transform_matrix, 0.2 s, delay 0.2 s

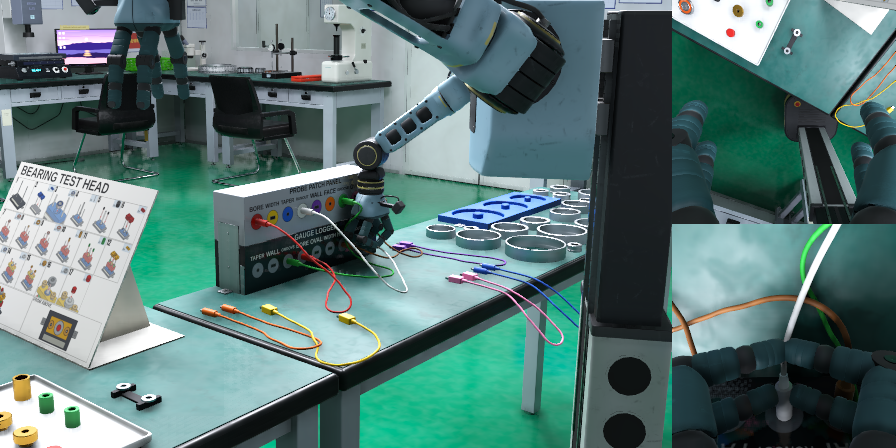R 363 -561 29, 1 -1 -100, 49 87 0, 0, tips 19 -5 108, 19 6 108, -19 11 107, -19 -11 107. L 521 228 442, 0 0 -100, 0 -100 0, 112, tips 19 66 131, 19 -66 131, -19 -66 131, -19 66 131. Base. Camera 69 1251 538, 19 -95 -24, -98 -20 0
right matrix: -0.872 0.490 0.009 0.363 0.490 0.872 -0.007 -0.561 -0.011 -0.002 -1.000 0.029; gripper: 0.000; thumb: 0.019 -0.005 0.108; index: 0.019 0.006 0.108; middle: -0.019 0.011 0.107; ring: -0.019 -0.011 0.107
left matrix: 1.000 0.001 -0.002 0.521 0.001 -1.000 -0.001 0.228 -0.002 0.001 -1.000 0.442; gripper: 0.112; thumb: 0.019 0.066 0.131; index: 0.019 -0.066 0.131; middle: -0.019 -0.066 0.131; ring: -0.019 0.066 0.131
base: 0.000 0.000 0.000

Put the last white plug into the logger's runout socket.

right matrix: -0.872 0.489 0.003 0.365 0.489 0.872 -0.001 -0.561 -0.003 0.001 -1.000 0.028; gripper: 0.014; thumb: 0.019 -0.016 0.110; index: 0.019 0.016 0.110; middle: -0.019 0.017 0.109; ring: -0.019 -0.016 0.109
left matrix: 1.000 0.001 -0.002 0.522 0.001 -1.000 0.000 0.227 -0.002 0.000 -1.000 0.442
base: 0.000 0.000 -0.001
